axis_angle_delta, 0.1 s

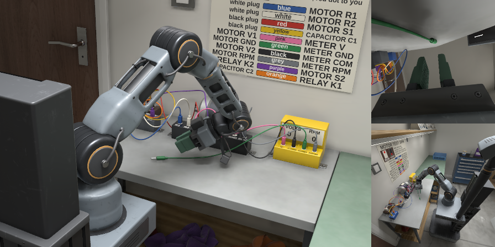R 452 -36 859, -31 79 -53, -93 -37 0, 21. Base. Camera -679 -585 1492, 82 39 -41, 44 -90 3

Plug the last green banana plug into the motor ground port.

position: -0.3 0.6 -0.2; rotation: -0.02 -0.05 -1.00 0.2
base: 0.0 0.0 0.0
